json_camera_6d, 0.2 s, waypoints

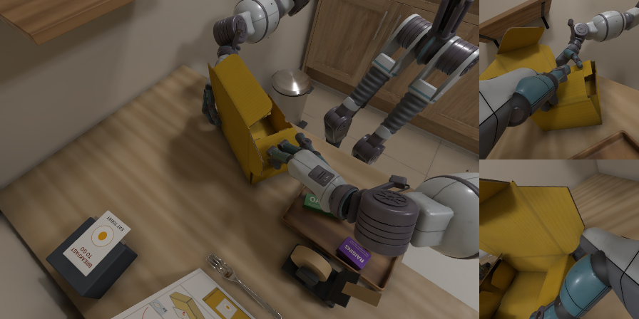R -14 -148 747, 50 86 7, -86 50 -12, 107, tips 38 -7 152, 29 120 155, 6 121 155. L 130 39 620, -19 18 97, 67 74 0, 0, tips 83 -118 99, 33 -97 128, 6 -101 137. Base. Camera 1381, 0 -55 -84
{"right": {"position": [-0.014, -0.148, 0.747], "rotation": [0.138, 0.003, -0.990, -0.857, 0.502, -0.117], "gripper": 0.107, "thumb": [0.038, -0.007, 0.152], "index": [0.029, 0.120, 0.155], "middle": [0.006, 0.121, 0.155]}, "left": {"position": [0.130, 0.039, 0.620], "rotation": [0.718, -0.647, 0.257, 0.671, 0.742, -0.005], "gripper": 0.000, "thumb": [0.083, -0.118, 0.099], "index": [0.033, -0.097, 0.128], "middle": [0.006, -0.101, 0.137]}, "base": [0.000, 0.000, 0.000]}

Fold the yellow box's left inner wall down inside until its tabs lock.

{"right": {"position": [-0.014, -0.145, 0.754], "rotation": [0.169, -0.008, -0.986, -0.857, 0.493, -0.151], "gripper": 0.092, "thumb": [0.021, -0.002, 0.153], "index": [0.029, 0.119, 0.155], "middle": [0.006, 0.119, 0.154]}, "left": {"position": [0.125, 0.025, 0.617], "rotation": [0.718, -0.647, 0.256, 0.671, 0.742, -0.006], "gripper": 0.000, "thumb": [0.083, -0.118, 0.099], "index": [0.033, -0.097, 0.128], "middle": [0.007, -0.101, 0.136]}, "base": [0.000, 0.000, 0.000]}
